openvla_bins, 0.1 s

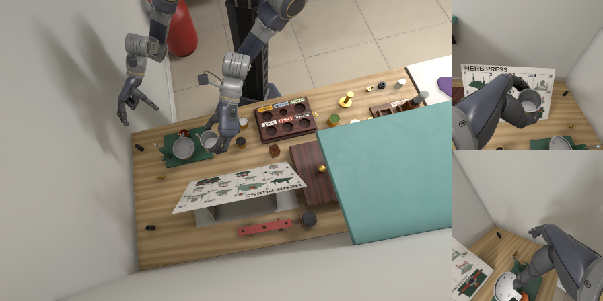R -309 -128 871, 41 81 42, -89 45 0, 96, tips 12 -15 122, 22 110 122, 4 110 125, -10 42 56, -22 42 51. L -50 -32 757, -52 50 69, -37 -86 34, 50, tips 17 -15 124, 24 -79 125, 6 -80 125, -10 -43 56, -22 -42 51. Base. Camera 999, -16 -31 -94

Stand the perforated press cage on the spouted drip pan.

128 128 128 128 128 128 255 128 128 128 128 128 128 128 128 128 128 128 128 128 128 128 119 131 124 131 133 141 94 128 128 128 128 128 128 128 128 128 128 128 128 128 128 128 128 128 128
